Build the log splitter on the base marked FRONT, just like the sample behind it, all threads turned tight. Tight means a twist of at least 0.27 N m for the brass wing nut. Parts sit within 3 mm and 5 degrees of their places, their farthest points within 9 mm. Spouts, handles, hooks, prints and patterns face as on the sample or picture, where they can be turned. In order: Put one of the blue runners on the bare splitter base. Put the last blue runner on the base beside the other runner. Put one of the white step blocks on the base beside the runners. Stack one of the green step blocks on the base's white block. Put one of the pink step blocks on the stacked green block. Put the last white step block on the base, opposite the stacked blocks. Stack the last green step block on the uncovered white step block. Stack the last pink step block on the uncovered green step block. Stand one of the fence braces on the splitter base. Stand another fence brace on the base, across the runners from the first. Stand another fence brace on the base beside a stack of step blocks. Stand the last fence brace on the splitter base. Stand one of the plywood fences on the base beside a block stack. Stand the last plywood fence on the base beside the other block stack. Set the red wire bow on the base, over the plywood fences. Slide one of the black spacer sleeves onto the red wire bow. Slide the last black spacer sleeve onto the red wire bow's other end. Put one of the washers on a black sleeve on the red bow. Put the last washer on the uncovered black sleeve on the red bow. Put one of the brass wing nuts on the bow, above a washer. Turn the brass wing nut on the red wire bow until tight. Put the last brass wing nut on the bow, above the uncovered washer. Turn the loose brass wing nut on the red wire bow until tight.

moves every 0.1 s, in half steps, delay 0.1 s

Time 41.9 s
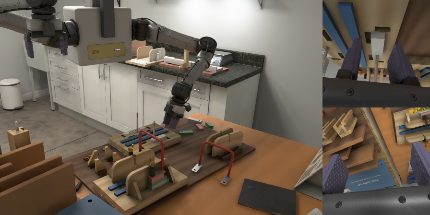C522 R410550485500600500581500559094e336517517 L519653577469594484546500411041e566566645

L577528567501534499500e511496559
L577530567500534500500e508500556
L574532564500532500500e504502548
L566532559500528500500
L545532539500520500500
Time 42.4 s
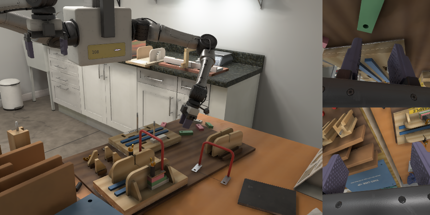C522 R410550484500600500581500559094e336517517 L538661594466594494518500402041e568566659

L526530522501512499500
L510520507
hold
L500500500
hold
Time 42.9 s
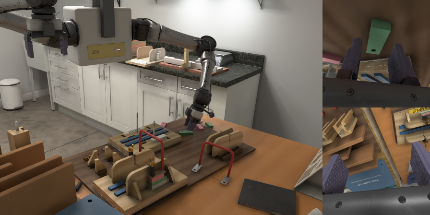C522 R410550484500600500581500559094e336517517 L542665596466594496513501401041e567568660

L500502500
L500514500500502500500
L499526499
L499530499
L500526500
L500516500
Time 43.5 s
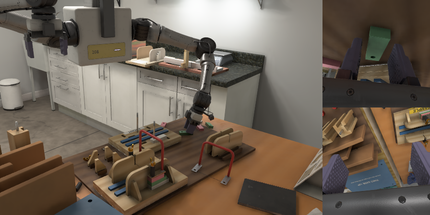C522 R410550484500600500581500559094e336517517 L542670596466594496512501401041e566572658

L500506500497500500500
L500500500
L501500501500500500460
L500500500
hold
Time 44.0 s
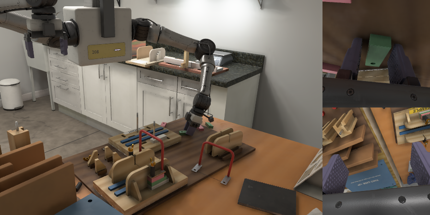C522 R410550484500600500581500559094e336517517 L542671597466594496512500401041e566572658

hold
hold
hold
hold
hold
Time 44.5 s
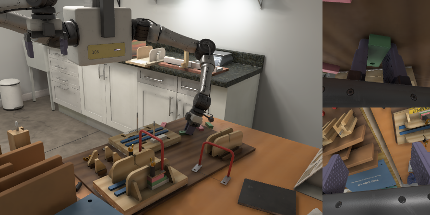C522 R410550484500600500581500559094e336517517 L542671597466594496512500401024e566572658

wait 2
L497480497
L493460493500496500500e507472504
L481438479501490499500
L465426467501484499500
L449424455501480499500
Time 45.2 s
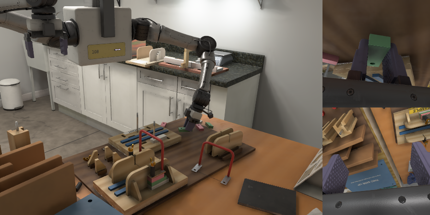C522 R410550484500600500581500559094e336517517 L539662594467594494517500402024e568566658

L442428451503476500500
L437430447501474501500e502472463
L436432446501472501500
L437434447503472500500
L436434446503472500500
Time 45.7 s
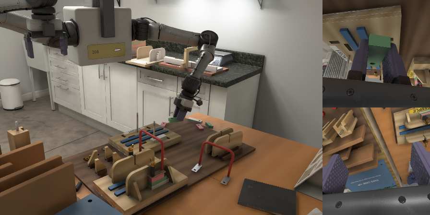C522 R410550484500600500581500559094e336517517 L523642580469594489540502408024e568559649

L436434443503472500500
L436442443503472500500e488478437
L440466447503472500500e482486431
L446492455501476501500e479500437
L465516470500484500500
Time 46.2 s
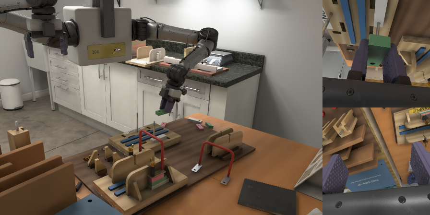C522 R410550484500600500581500559094e336517517 L506629566474595484561504421024e564555632

L484530488
L497524497
hold
hold
hold
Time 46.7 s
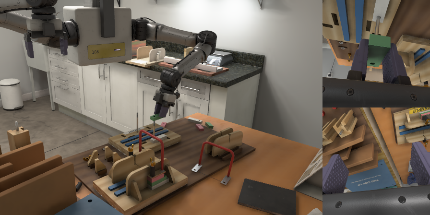C522 R410550484500600500581500559094e336517517 L503634563475595482565503424024e563558629

hold
L500504500
L501508499
L500512500
L500512500
L499512499
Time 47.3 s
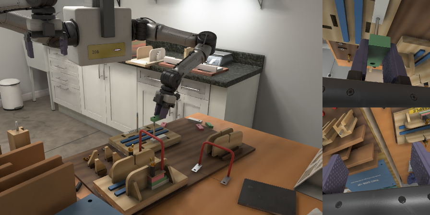C522 R410550484500600500581500559094e336517517 L503636563475595482565503424024e562559629

L500512497
L501512499
L500512500
L500510500
L500510500
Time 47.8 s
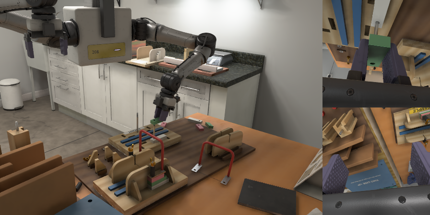C522 R410550484500600500581500559094e336517517 L503639562474595483565504424024e562561628

L500512500
L500512500
L500512500
L500510500
L500506500
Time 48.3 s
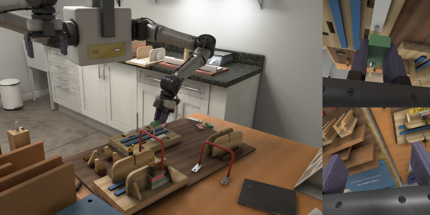C522 R410550484500600500581500559094e336517517 L503642562475595483565504424024e561563628

hold
hold
L500510500493500502500
L501522501489500503500
L500538503
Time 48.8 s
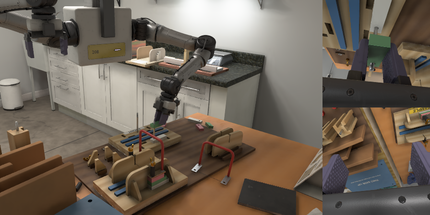C522 R410550485500600500581500559094e336517517 L503645563473594479565501424024e562565630

L500548500497500500500
L499556499e488528489
L500554500
L500540500
L500526500
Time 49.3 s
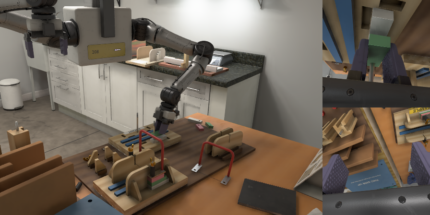C522 R410550484500600500581500559094e336517517 L503657563473594477565500424024e559572628

L500512500
hold
hold
L501500501500500500510
L500500500500500500509
L500500500
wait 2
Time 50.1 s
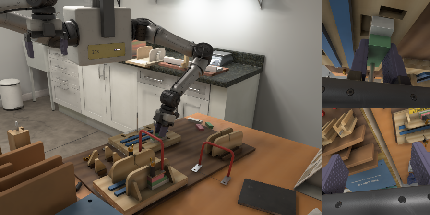C522 R410550484500600500581500559094e336517517 L503659563473594477565500424032e559573628

hold
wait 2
L500482500
L503462503500502500500
L519444515500518500500
L536442531500538500507
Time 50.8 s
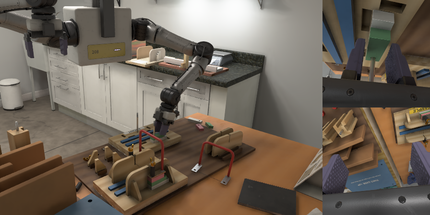C522 R410550484500600500581500559094e336517517 L504654563473594478563500423033e561569630

L557462548500556500500
L566488559500568500500
L572508564500576500500
L576520565501582499500
L580526567501584499500e508498535
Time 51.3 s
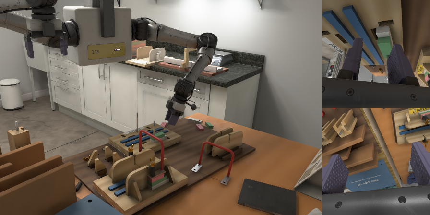C522 R410550484500600500581500559094e336517517 L520648577465594496511500401040e566562643

L581526565500582500500e507498531
L583526566500582500500e505498524
L582526568500582500500
L581526565500582500500
L584526565500582500500
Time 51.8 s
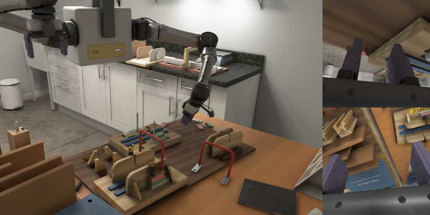C522 R410550484500600500581500559094e336517517 L542655595472594521440500420040e567562650

L581528562499580499500e502500515
L577530558499574499500e502500513
L555530541500554497500e499512513
L531530523501532499500e496526513
L513520509500514500500
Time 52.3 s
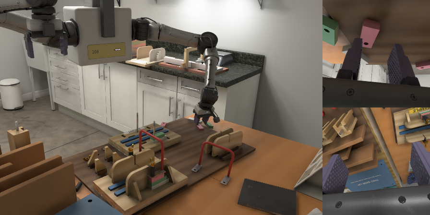C522 R410550485500600500581500559094e336516517 L560663609490594533405500469040e567565654

hold
hold
hold
L497514500
L497528500
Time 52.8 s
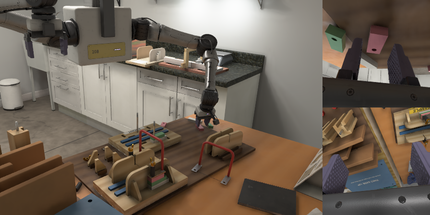C522 R410550484500600500581500559094e336517517 L561665610491594533404500473040e567566654

L497532500500502500500
L500526500
L500516500
hold
hold
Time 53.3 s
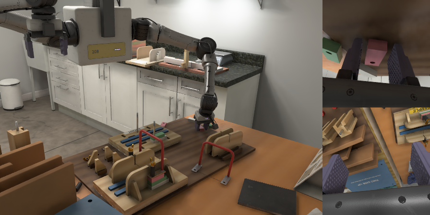C522 R410550484500600500581500559094e336517517 L561671610491594533404500473040e566570652

L501500501500500500460
hold
L500500500
hold
hold
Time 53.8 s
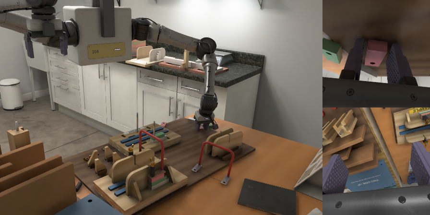C522 R410550484500600500581500559094e336517517 L561671610491594533404500473027e566570652

hold
hold
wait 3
L494482495500492500500
L483462486500482500500
L461446469499462499500
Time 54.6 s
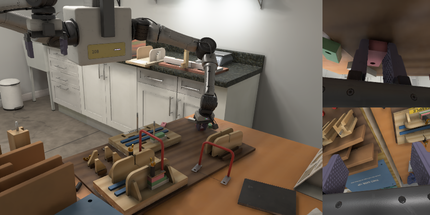C522 R410550484500600500581500559094e336517517 L560669609490594532405500470024e567568653

L440440453499442499500e505476494
L426438442501430499500
L421438438501426499500
L421440438500424500500
L421440438500422500500e501482484
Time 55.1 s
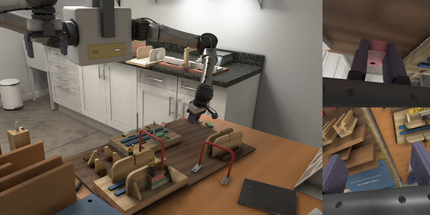C522 R410550484500600500581500559094e336517517 L543653596476594522436502423024e568563651

L424440438501422499500e501478479
L423440436501424499500e499482477
L424440438501424499500e498482473
L424442438501422499500e496480466
L426442436500422500500e493480458
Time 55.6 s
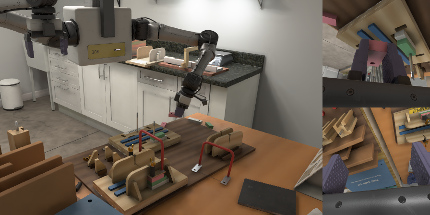C522 R410550484500600500581500559094e336517517 L522637579469595502502503400024e567557644

L424450438500422500500e490480449
L430472440503426500500
L439498448501436501500
L461522466501458501500
L483534486500480500500
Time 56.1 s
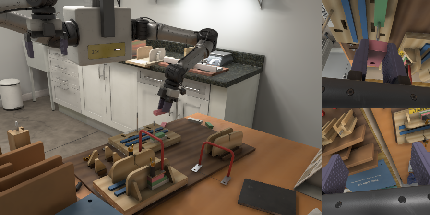C522 R410550484500600500581500559094e336517517 L504629564473595484561504421024e563557631

L496524496500492500500
hold
L501500499
hold
hold
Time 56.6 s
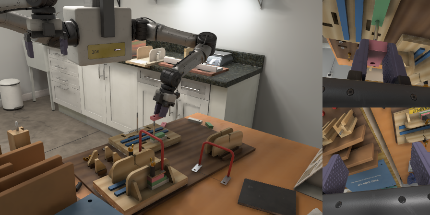C522 R410550484500600500581500559094e336517517 L503634562474595483565504424024e563559630

hold
L501502501
L501508501
L500512500
L499512499
L500510500
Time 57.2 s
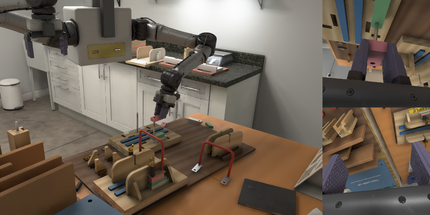C522 R410550484500600500581500559094e336517517 L503636562474595483565504424024e562561629

L500510500
L500512500
L500512500
L500512500
L500510500
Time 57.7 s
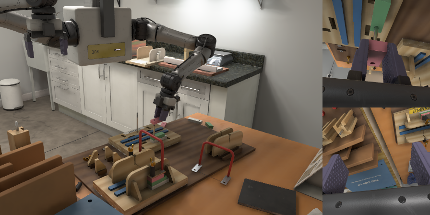C522 R410550484500600500581500559094e336517517 L503639563474595483565504424024e562563629

L499510499
L500512500
L501512499
L501512499
L501508499
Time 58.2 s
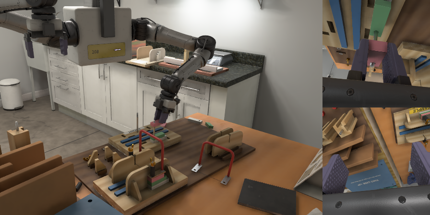C522 R410550485500600500581500559094e336517517 L503642562474595483565504424024e561564629

L500504500
hold
hold
L500508500494500500500
L501518501490500502500
L501530501492500500500e499516507
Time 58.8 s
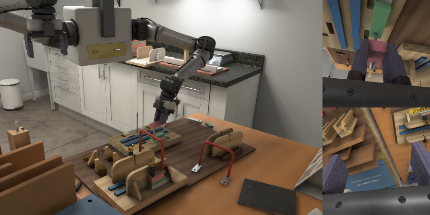C522 R410550484500600500581500559094e336517517 L503643563474595480565502424024e561566630

L501536501e496516499
L500540500e493522496
L500540500e493524496
L500532500e493520496
L500520500e497510500
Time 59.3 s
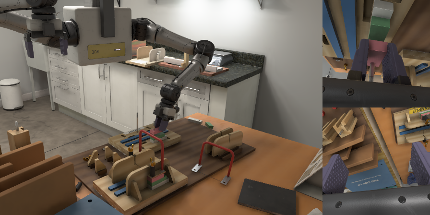C522 R410550484500600500581500559094e336517517 L503653563474594478565500424024e560572629

L499510501e499504499
hold
hold
hold
L500502500500500500510
